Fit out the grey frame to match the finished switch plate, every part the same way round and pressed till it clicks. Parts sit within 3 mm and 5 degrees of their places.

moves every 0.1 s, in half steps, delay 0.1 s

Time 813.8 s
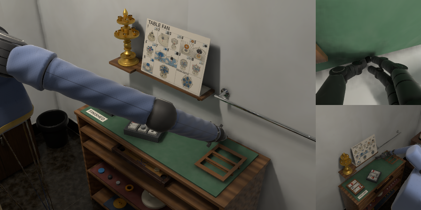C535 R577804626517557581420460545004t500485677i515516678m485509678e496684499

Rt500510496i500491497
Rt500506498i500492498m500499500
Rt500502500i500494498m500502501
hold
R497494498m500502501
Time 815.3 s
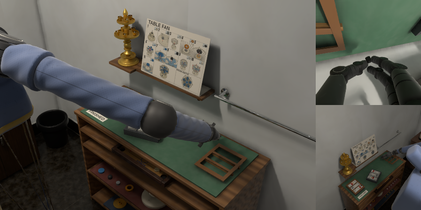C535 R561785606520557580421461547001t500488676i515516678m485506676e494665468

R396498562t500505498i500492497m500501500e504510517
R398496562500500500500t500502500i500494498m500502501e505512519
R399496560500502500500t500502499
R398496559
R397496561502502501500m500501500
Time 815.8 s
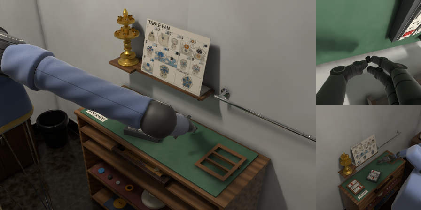C535 R531785623521557579422461549002t500487677i515516678m485507677e494668470

R399496560e505524534
R405498554e506522536
R419498551500500500500e504524535
R435502544e502526534
R451504541
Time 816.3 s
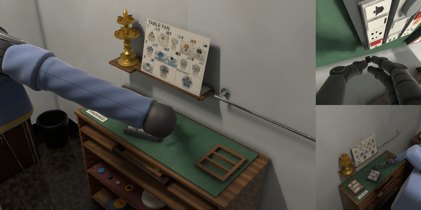C535 R506785638522557579423460550002t500487676i515515678m485508677e495674480

R475506529
R487506520
R495502511500502500500
hold
R497498501
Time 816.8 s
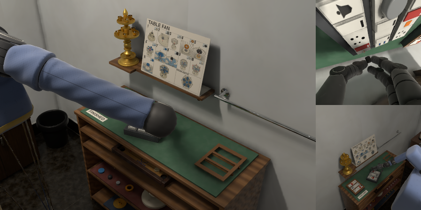C535 R501787644522557579423460550002t500487676i515515678m485508677e495678484

hold
R499498502
hold
hold
hold
R500506500
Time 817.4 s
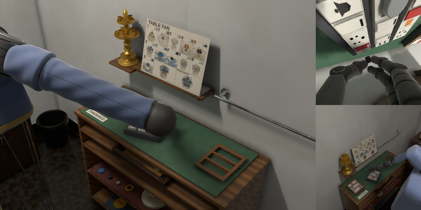C535 R502787645522557579423460550002t500487676i515515678m485508677e495678484

R502516501
R502518501
R500516500
R498512499
R497508498
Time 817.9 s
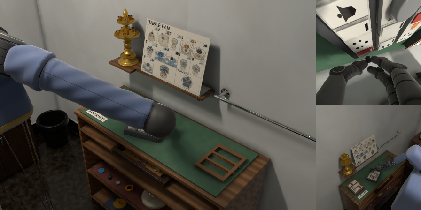C535 R503792645522557579423460550002t500487676i515516678m485508677e495680486

Rt500504499i500493497m500499500
Rt500503499m500501500
hold
Ri500494498
Rt500502499i500495498m500499500
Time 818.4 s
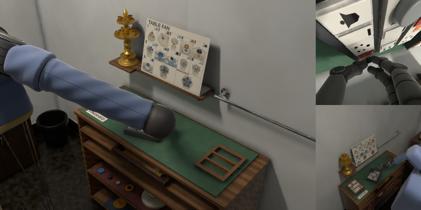C535 R502793644522557579423460550002t500487676i515515678m485508677e495681486

Rt500501500i500498500m500499500
Rt500499500i500501500m500501500
Rt500498500i500502500m500503500
Rt500496500i500503500m500504500
Rt500496500i500504500m500505500
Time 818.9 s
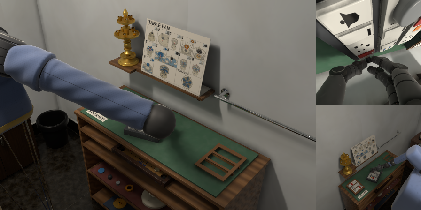C535 R502793644522557579423460550005t500486677i515517678m485509677e495681486

R497498501t500494500i500505500m500508501
Ri500501500m500507501
Rt500494500
Rm500503501
R498496499498500499500t500495501
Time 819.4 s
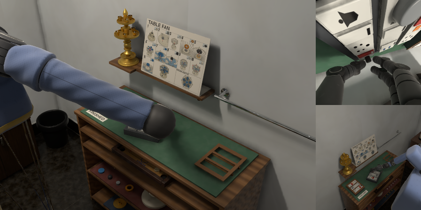C535 R502793645522557579423460550015t500481676i515521678m485518678e495681486

R498484499496500500500t500495502
R497472501489500503500
R495470504475498510500t500500501e520456522
R493476507462498516500t500502500e527448547
R494476510454498517500e528452569
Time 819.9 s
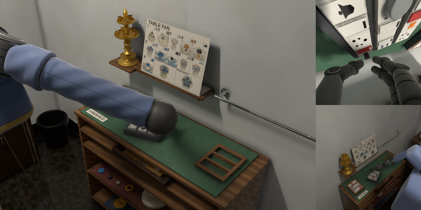C535 R502788645519567571425463555020t500477677i515520678m485519678e498673490

R494480510451496519500e526460591
R491488511448496520500e523466615
R487492513446498518500e518468638
R486494515445498520500
R489500514445498520500
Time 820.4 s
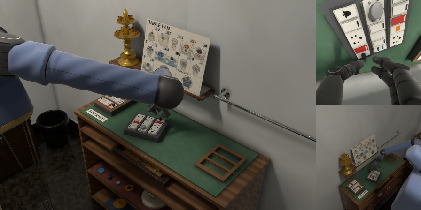C535 R499787647503593536428478566019t500478677i515520678m485519678e503664520

R493510512449498518500
R493518507468500511500
R494524501486500503500
R495526497t500501500
R492532497
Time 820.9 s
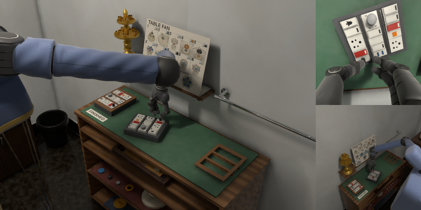C535 R499790648493599508429490570017t500480676i515520678m485519678e501663540

R490530501
Rt500497503
R488516504t500496503
R488504504t500495504
R489492503
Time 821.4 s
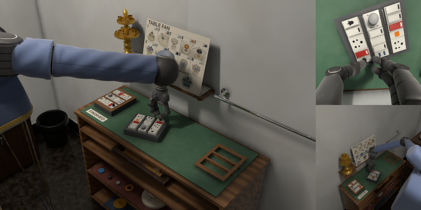C535 R499790648494600506429492570017t500480675i515520678m485519678e501664543

R491484499e503494495
R492486497e503492495
Rt500501500
Rt500502499
hold
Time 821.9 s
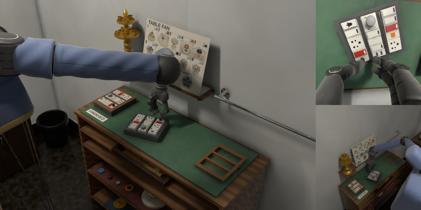C535 R498788649493600507429490570020t500477678i515520678m485519678e502662542

Rt500501499
R497506501
R497516501
R498524499
R496532500
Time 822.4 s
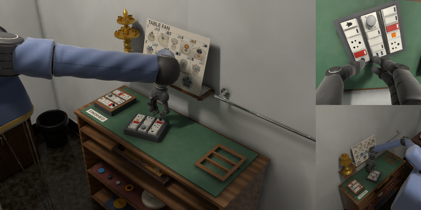C535 R498789648493600507429490570017t500480676i515520678m485519678e501663542

R493536500
R492540502
R491540504t500495504
hold
Rt500492506
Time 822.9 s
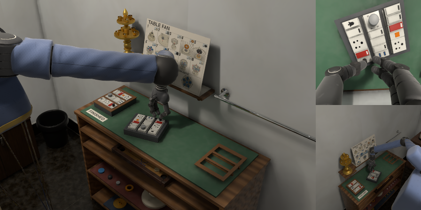C535 R499791648495600506429492570013t500484673i515520678m485519678e501663544

Rt500491507
Rt500490507
R490530505t500489508
R490520505t500488508
R491508504t500488507
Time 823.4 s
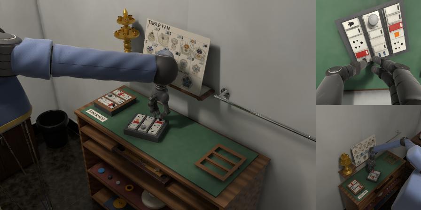C535 R499790648495600505429493570014t500483674i515520678m485519678e501663544

R492498502t500489505
R494494499
R495492497
R495488497t500500499
Rt500503498
